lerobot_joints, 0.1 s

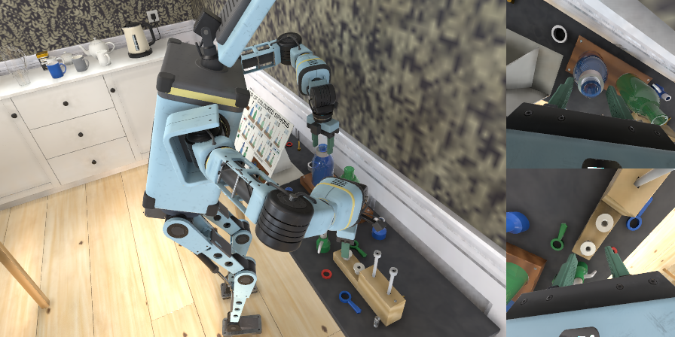R joints 116 68 -122 114 79 -65 77, 405 -367 96, 0 -1 -100, -47 -88 1, 52. L joints 118 15 -103 102 -87 77 -62, 431 12 200, 2 0 -100, 53 -85 1, 61. Torso joints 449. Base. Camera 141 -1027 941, 2 80 -61, 99 -11 -11
{"right_j1.pos": 115.9, "right_j2.pos": 67.9, "right_j3.pos": -121.5, "right_j4.pos": 114.4, "right_j5.pos": 78.9, "right_j6.pos": -64.8, "right_j7.pos": 76.5, "right_grip.pos": 47, "left_j1.pos": 117.7, "left_j2.pos": 14.7, "left_j3.pos": -103.4, "left_j4.pos": 101.9, "left_j5.pos": -87.4, "left_j6.pos": 77.4, "left_j7.pos": -61.6, "left_grip.pos": 55, "t1.pos": 449.0, "forward.pos": 0.0, "left.pos": 0.0, "turn_left.pos": 0.0}

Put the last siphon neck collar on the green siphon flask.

{"right_j1.pos": 115.9, "right_j2.pos": 67.9, "right_j3.pos": -121.5, "right_j4.pos": 114.4, "right_j5.pos": 78.9, "right_j6.pos": -64.8, "right_j7.pos": 76.5, "right_grip.pos": 47, "left_j1.pos": 121.7, "left_j2.pos": 15.6, "left_j3.pos": -99.8, "left_j4.pos": 102.6, "left_j5.pos": -83.0, "left_j6.pos": 81.5, "left_j7.pos": -62.0, "left_grip.pos": 55, "t1.pos": 449.1, "forward.pos": 0.0, "left.pos": 0.0, "turn_left.pos": 0.0}
